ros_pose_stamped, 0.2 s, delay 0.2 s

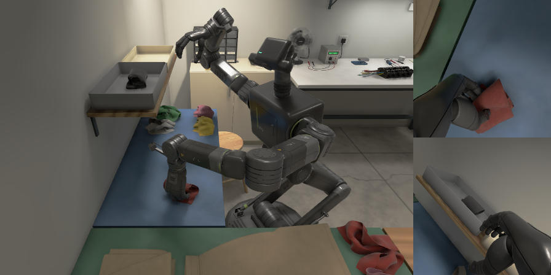R 347 -300 1221, 39 1 -92, 92 1 39, 62, tips 15 8 124, 21 85 125, 4 85 125, -12 86 121, -27 88 110. L 518 59 835, -45 -37 -81, -62 -52 59, 12, tips 16 -35 123, 21 -62 125, 4 -62 125, -13 -59 122, -28 -60 109. Base. Camera 702 760 1538, -32 -77 -55, -92 38 0
right_pose: {position: {x: 0.3468, y: -0.3005, z: 1.2212}, orientation: {x: 0.690, y: 0.697, z: 0.142, w: 0.138}}
right_gripper: {position: 0.0623}
right_thumb: {thumb_x: 0.0150, thumb_y: 0.0080, thumb_z: 0.1242}
right_index: {index_x: 0.0211, index_y: 0.0852, index_z: 0.1254}
right_middle: {middle_x: 0.0037, middle_y: 0.0855, middle_z: 0.1249}
right_ring: {ring_x: -0.0122, ring_y: 0.0861, ring_z: 0.1213}
right_little: {little_x: -0.0273, little_y: 0.0881, little_z: 0.1095}
left_pose: {position: {x: 0.5185, y: 0.0594, z: 0.8351}, orientation: {x: 0.861, y: -0.404, z: -0.133, w: 0.280}}
left_gripper: {position: 0.0120}
left_thumb: {thumb_x: 0.0160, thumb_y: -0.0352, thumb_z: 0.1232}
left_index: {index_x: 0.0213, index_y: -0.0622, index_z: 0.1248}
left_middle: {middle_x: 0.0037, middle_y: -0.0621, middle_z: 0.1247}
left_ring: {ring_x: -0.0125, ring_y: -0.0586, ring_z: 0.1219}
left_little: {little_x: -0.0280, little_y: -0.0604, little_z: 0.1094}
base: {forward: 0.0000, left: 0.0000, turn_left: 0.000}

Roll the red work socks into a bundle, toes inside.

right_pose: {position: {x: 0.3467, y: -0.3007, z: 1.2212}, orientation: {x: 0.690, y: 0.697, z: 0.142, w: 0.138}}
right_gripper: {position: 0.0624}
right_index: {index_x: 0.0212, index_y: 0.0859, index_z: 0.1246}
right_middle: {middle_x: 0.0037, middle_y: 0.0857, middle_z: 0.1247}
right_ring: {ring_x: -0.0122, ring_y: 0.0859, ring_z: 0.1213}
right_little: {little_x: -0.0272, little_y: 0.0885, little_z: 0.1087}
left_pose: {position: {x: 0.5212, y: 0.0620, z: 0.8364}, orientation: {x: 0.886, y: -0.419, z: -0.083, w: 0.179}}
left_gripper: {position: 0.0000}
left_thumb: {thumb_x: 0.0159, thumb_y: -0.0397, thumb_z: 0.1222}
left_index: {index_x: 0.0207, index_y: -0.0590, index_z: 0.1240}
left_middle: {middle_x: 0.0040, middle_y: -0.0602, middle_z: 0.1242}
left_ring: {ring_x: -0.0124, ring_y: -0.0580, ring_z: 0.1221}
base: {forward: 0.0001, left: 0.0000, turn_left: 0.000}
